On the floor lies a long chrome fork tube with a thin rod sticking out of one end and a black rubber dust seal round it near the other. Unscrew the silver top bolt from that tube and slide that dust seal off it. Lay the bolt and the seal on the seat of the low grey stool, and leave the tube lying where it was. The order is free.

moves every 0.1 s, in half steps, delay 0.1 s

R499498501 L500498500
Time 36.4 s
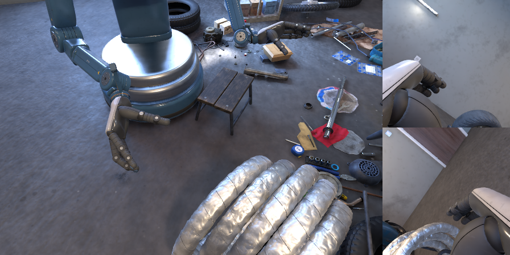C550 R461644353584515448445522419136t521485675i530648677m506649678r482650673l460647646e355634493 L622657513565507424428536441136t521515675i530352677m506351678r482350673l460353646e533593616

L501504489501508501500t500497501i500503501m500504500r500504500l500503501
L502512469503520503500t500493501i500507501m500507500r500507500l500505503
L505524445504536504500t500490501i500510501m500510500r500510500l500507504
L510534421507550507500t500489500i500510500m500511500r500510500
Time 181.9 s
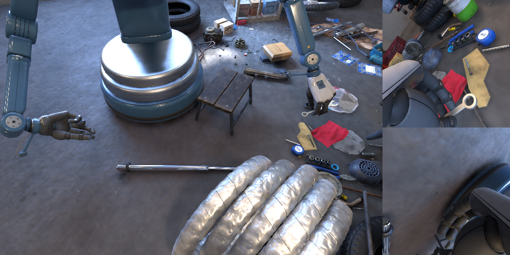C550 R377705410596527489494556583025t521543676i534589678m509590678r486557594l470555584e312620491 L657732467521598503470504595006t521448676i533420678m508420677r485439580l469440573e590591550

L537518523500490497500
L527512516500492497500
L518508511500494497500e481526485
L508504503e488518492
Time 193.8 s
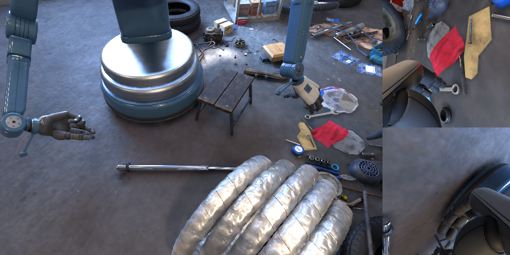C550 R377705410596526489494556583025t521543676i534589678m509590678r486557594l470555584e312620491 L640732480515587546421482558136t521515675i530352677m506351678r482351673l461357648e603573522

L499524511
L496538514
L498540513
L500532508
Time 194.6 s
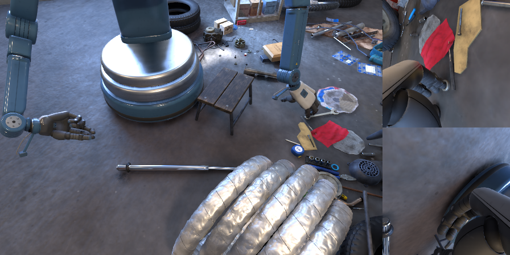C550 R377705410596526489494556583025t521543676i534589678m509590678r486557594l470555584e312620491 L639742482515587546421482558136t521516675i529352677m506351678r482351673l461358648e598582519

hold
hold
hold
Li502498499
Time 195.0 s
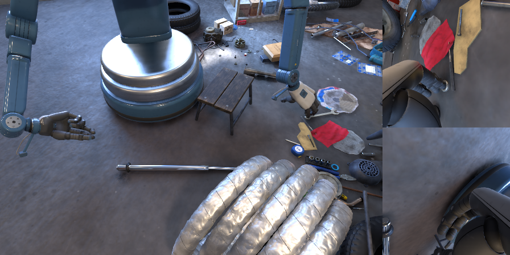C550 R377705410596526489494556583025t521543676i534589678m509590678r486557594l470555584e312620491 L639743483516588545421484559136t521516675i529352677m506351678r482351673l461358648e598582520

hold
hold
Li502496499
Li501495498
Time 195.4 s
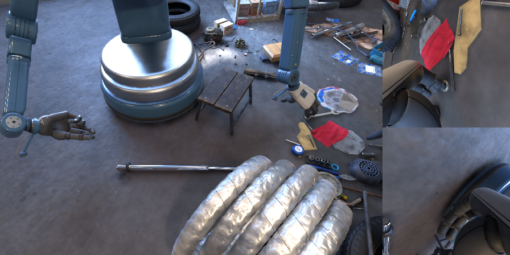C550 R377705410596526489494556583025t521543676i534589678m509590678r486557594l470555584e312620491 L640743483516588546421484559136t521516675i530355678m506351678r482351673l461358648e598582520

Li501494498
hold
hold
Li502496498
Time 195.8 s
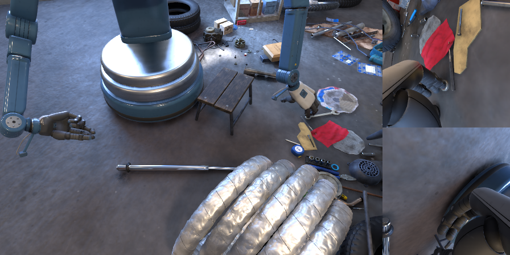C550 R377705410596526489494556583025t521543676i534589678m509590678r486557594l470555584e312620491 L640743483516588546421484559136t521516675i530351677m506351678r482351673l461358648e598582520

hold
hold
hold
hold
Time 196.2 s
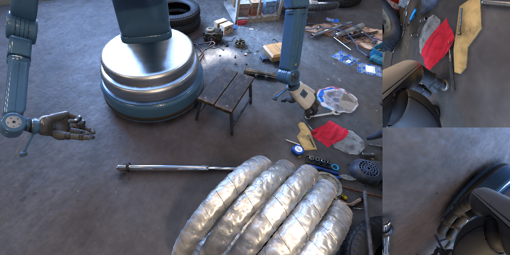C550 R377705410596526489494556583025t521543676i534589678m509590678r486557594l470555584e312620491 L640743483515588546421483558136t521516675i531353677m506351678r482351673l461358648e598582520

hold
Li500495498
hold
Li500495498
hold
hold
Li501495498
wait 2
L500502500
L500504500i500495497
L506502497i500494497
L514502495i501493497
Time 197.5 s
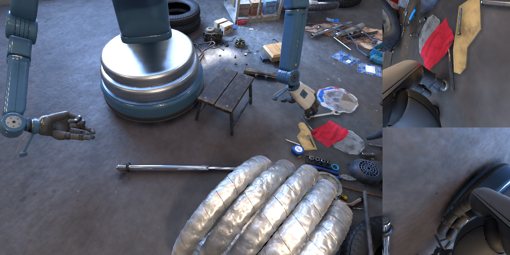C550 R377705410596526489494556583025t521543676i534589678m509590678r486557594l470555584e312620491 L640743483515588546421483559136t521516675i530352677m506351678r482351673l461358648e597583519

L525502491i501491496
L530502489i502490496
L533502489i502488495
L535500491i503487495
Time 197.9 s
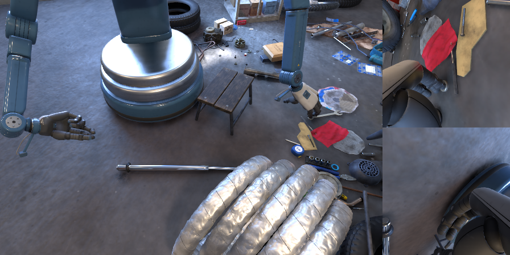C550 R377705410596526489494556583025t521543676i534589678m509590678r486557594l470555584e312620491 L644743481516588546421484559136t521516675i529354678m506351678r482351673l461358648e596584518

L536500495i503487494
L535500501
L535500503
L537500505i502492496
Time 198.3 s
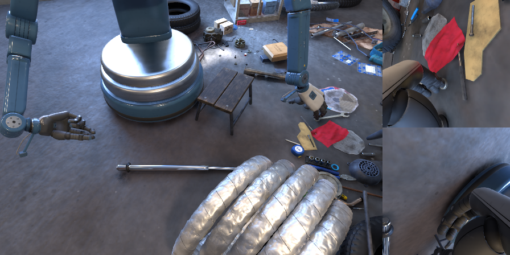C550 R377705410596526489494556583025t521543676i534589678m509590678r486557594l470555584e312620491 L651743480515588546421483559136t521516675i530348676m506351678r482351673l461358648e595585517

L536500508
L534502508
L531502507i500492496
L526502509503498500500
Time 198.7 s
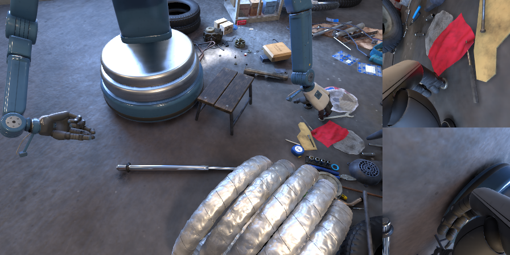C550 R377705410596526489494556583025t521543676i534589678m509590678r486557594l470555584e312620491 L658743480516588545421484559136t521516675i532348676m506351678r482351673l461358648e594587516

L521500508
L514500506i499492496
Li499493497
L500496503i499494497
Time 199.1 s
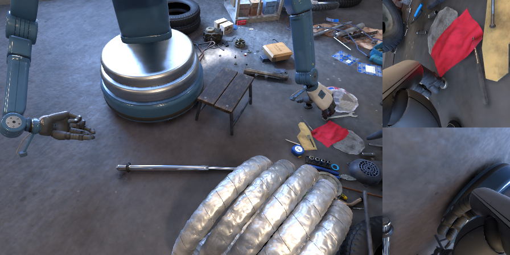C550 R377705410596526489494556583025t521543676i534589678m509590678r486557594l470555584e312620491 L662744481516588545421484559136t521516675i531347675m506351678r482351673l461358648e593588515

L499476501i500495497e517478498
L499454499i500497498e532454509
L499446496i500500499e533450513
L497456497i500503501e525460510
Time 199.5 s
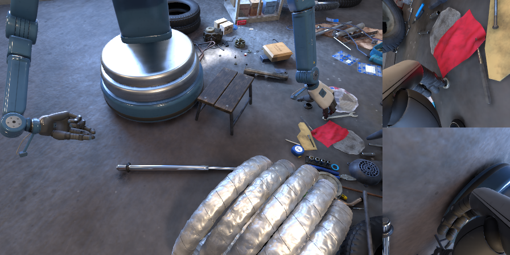C550 R377705410596526489494556583025t521543676i534589678m509590678r486557594l470555584e312621491 L662739481516587546421484559136t521516675i530347675m506351678r482351673l461357648e597583516

L496474498i500503501
hold
hold
hold
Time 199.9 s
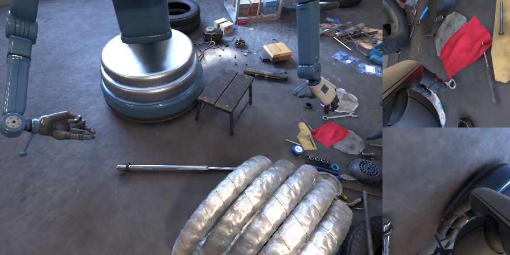C550 R377705410596526489494556583025t521543676i534589678m509590678r486557594l470555584e312621491 L661734481516587546421483559136t521516675i529355678m506351678r482351673l461357648e600578518

hold
hold
L503496500
hold
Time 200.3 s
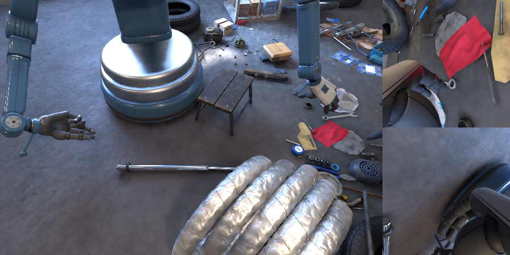C550 R376705410596526489494556583025t521543676i534589678m509590678r486557594l470555584e312620492 L662734481515587546421483558136t521516675i529355678m506351678r482351673l461357648e600578518

hold
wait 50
Rt499494502i499509503m499495497
Rt499476504i497528505m498479480
Rt500457502i496544502m498471454
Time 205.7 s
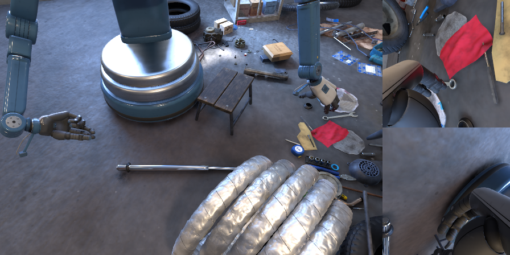C550 R377705410596526489494556583030t521540678i534595680m509586675r486557594l470555584e312621491 L662734481515587546421483558136t521516675i529355678m506351678r482351673l461357648e600578518

Rt501452497i493546496m500479439
Rt501464495i493531494m501494453
Ri492514496
Ri495504498m501502492
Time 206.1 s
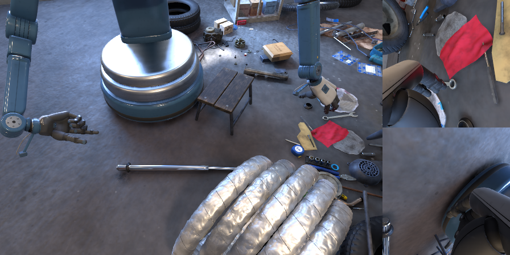C550 R377705410596526489494556583095t521488676i526647677m508561610r486557594l470555584e312621491 L662734481515587546421483558136t521516675i529355678m506351678r482351673l461357648e600578518

hold
hold
R500498500503500500500t500508502i500491502 L485486492499502501500t500492502i501500500m500503500r500503500l499504502
R500500500504500499500t500511502i500488502 L469474480499504501500t500489502i500504500m500506500r500506500l500506503
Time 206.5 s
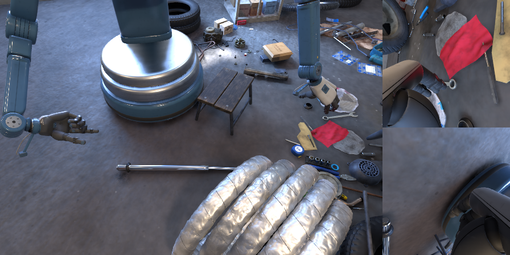C550 R377705410596527489494556583100t521484675i522648676m509562605r486557594l470555584e312621491 L662734481515587546421483558136t521515675i529355678m506351678r482351673l461358648e600578518

R500500500504500499500t500514501i500486501 L449460467497506503500t500487501i500507500m500509500r500509500l500508504
Rt500512500i500489500 L433452458494508505500t500488500i500506499m500510500r500510500l500507503
R500498500503502500500t500510500i500490500 L416442449494510508500t500490500m500511500r500510500l500508503
R500498500503502500500t500509500i500490500 L403436439494512508500t500491500i500504499m500511500r500510500l500509502
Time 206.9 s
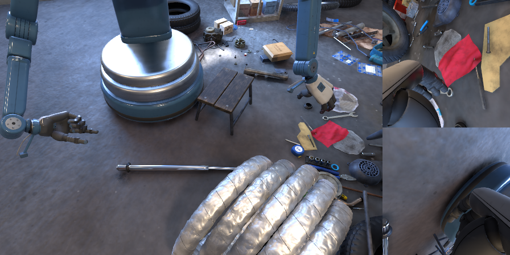C550 R377705410596526489495554584074t522501677i522631678m509562605r486557594l470555584e313621490 L650725473516589542424484563115t521499677i530365679m506362678r482362673l461368653e604570521

R500498500504500499500t500510500i500489500 L395440433494514508500t500490500i500507500m500511500r500511500l500510501
Rt499511500i499489500 L392448430494514511500t500490500i500510500m500511500r500511500l500510500e512470495
R500498500503500500500t499510500i499489500 L391460426494512511500t500490500i500511500m500511500r500511500l500510500
R500498500503502500500t500510500i500490500 L390466424494512511500t500491500i500510500m500511500r500511500l500510500
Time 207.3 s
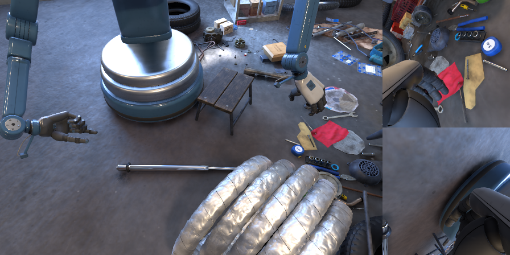C550 R377705410596526489495551586055t521513677i521617678m509562605r486557594l470555584e313621489 L628714458516592535432484572091t521487677i530374678m506376678r482376673l461382655e608561524

R500498500503502500500t500509500i500490500 L387476424495512510500t500491500i500510500m500510500r500511500l500510500
R500500503504502499500t500509500i500489500 L386482420494514508500t500491500i500510500m500510500r500511500l500510500
Rt500510500i500489500 L384488418492514509500t500491500i500511500m500511500r500510500l500505500e485526462
R500498500501500499500t500510500i500489500 L384488421492514509500t500491500i500511500m500511500r500510500l500505500e484526458
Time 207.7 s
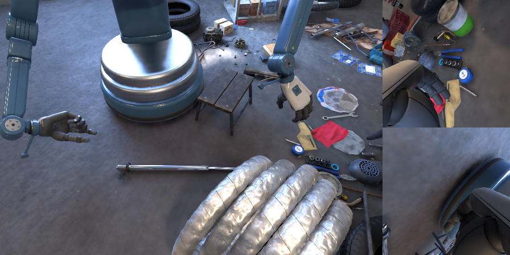C550 R377705410596527489497549587037t521525677i521603678m509562605r486557594l470555584e314621489 L605709441514595529440484579066t521476677i530387678m506389678r482390673l461395655e607563520

R499498499503500500500t500510500i500495500 L384488424492512509500t500490500i500511500m500511500r500510500e481528458
R500500500504500499500t500500499i500499500 L381492430492512509500t500497500i500506500m500505500r500505500l500503500e478534458
R500498500504502499500t501507498i501492498m500500499r500501498l500500499 L379494431491514508500t500496500i500506500m500504500r500504500
Rt500501500i499498500m500500501r500501500l500500501 L377498438493514507500t500498499i500503499
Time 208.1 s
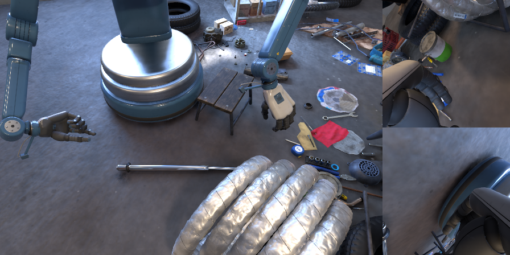C550 R377705410596526489497547588025t521533676i522597678m509562605r486557594l470555584e314621488 L580708425510597523449485585046t521467677i529399678m506401678r482400673l461399655e603569511

R499498501503500500500t500503500i499499500m500500501l500500501 L374502443491514508500t501490498i500506499m500504499
R499500501503500500500t500502501i499502501r500500501l500500501 L373504445491514508500t500499500i500501500m500501500e464544454
R500500500504500499500t500505499i501494499m500500499r500500499l500500499 L372506450491514508500t500495499i500503500m500502499e460544450
Rt501514497i502484496m500500496r500500496l501500496 L371506452491512508500t499504501i500499500m500499500e456546454
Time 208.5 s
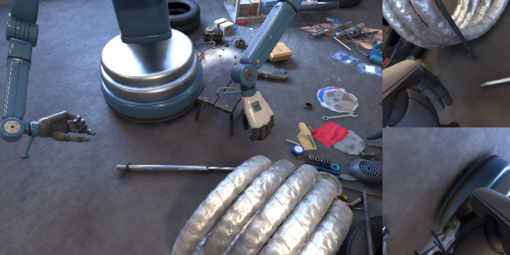C550 R376705410596527489498545589020t522537676i521594678m509562605r486557594l470555585e314621488 L554709412508598517459488590037t522462676i529403678m506404678r482402673l461399655e597578503

R500498500503502500500t500501500i500501500m499500500r499500500l501500500 L371508457491512508500e451548458
R500496500503502500500 L369510461491514508500t500503501e449548457
Rr500500502l500500502 L367512468491514508500e446550460
R500498500503500500500m500500501r500500501 L367514474491514508500e441550464
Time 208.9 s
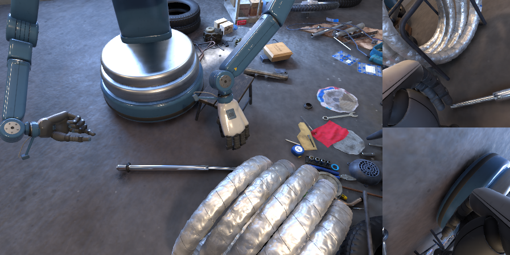C550 R377705410596527489499542591015t522541676i522592678m508562605r486557593l470555584e315621487 L526711403504599511468491594040t521464677i530403678m506403678r482402673l461399655e587588493

R500498500504500499500 L365514478491514508500e438550467
R500498500504502499500 L364514480491512508500e434550468
L365518481491512508500e431550468
R500498503503500500500 L365518481491514508500e427548469
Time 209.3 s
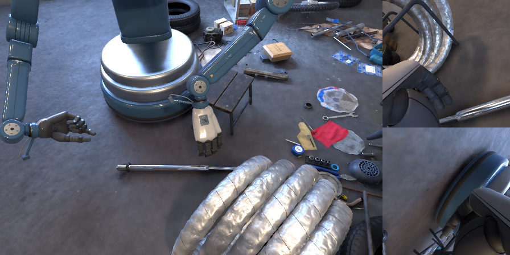C550 R377705410596526489500540592017t521539676i522594678m509562606r486557594l470555585e316621486 L497714398499600505477495597040t521464677i530403678m506403678r482402673l461399655e574598485

R500498500504500499500 L366520483491514508500e421546471
L366522485491512508500e418546474
R500498500503502500500 L370530487491512508500e413546478
R500498503503502500500m499500500 L370534490491514508500e409544482
